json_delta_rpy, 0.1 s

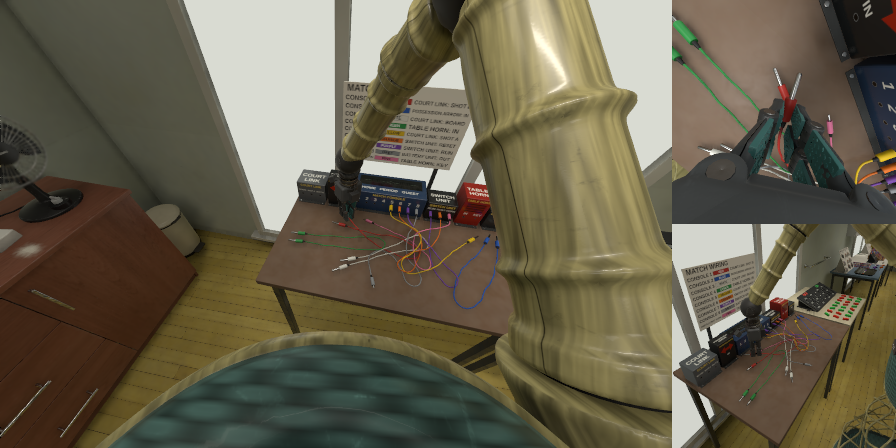R 737 -1 91, 0 0 -100, 55 -83 0, 12. Base. Camera 130 5 697, 67 4 -74, 6 -100 0

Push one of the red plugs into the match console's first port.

{"arm": {"position": {"x": 6.1, "y": -7.3, "z": 0.0}, "rotation": {"roll": 0.0, "pitch": 0.0, "yaw": -8.2}, "grip": 0.00}}
